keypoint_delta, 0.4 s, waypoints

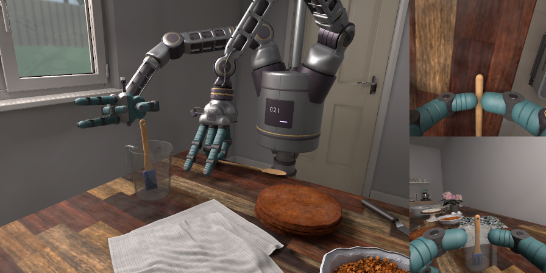R -241 189 939, 38 -18 -91, -92 3 -39, 32, tips 0 -31 208, 37 164 207, 0 28 211, -37 164 207. L 48 397 980, -6 99 -12, 46 14 88, 4, tips 0 20 207, 37 -152 217, 0 -12 210, -37 -151 218. Camera 1251, 0 29 96, 100 -1 0

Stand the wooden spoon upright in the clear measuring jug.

R500500500504500501496500498t500500500i500500500m500500500r500500500 L507484496487499502491500510t500497499i500498498m500505498r500498498
